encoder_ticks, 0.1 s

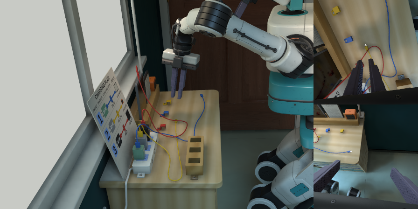R joints 119 81 -66 137 -65 95 -125, 326 -250 278, 46 23 -85, 19 -97 -16, 128. L joints 131 33 -126 109 108 -70 -26, 463 176 126, 17 8 -98, -98 0 -17, 15. Torso joints 236. Camera 34 1361 709, 36 -82 -44, -93 -35 -10
3400,2968,1299,3603,1313,3127,626,128,3541,2423,613,3291,3281,1252,1753,15,236

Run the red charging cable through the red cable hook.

3401,2967,1300,3602,1315,3128,626,128,3485,2433,619,3289,3283,1256,1908,15,235
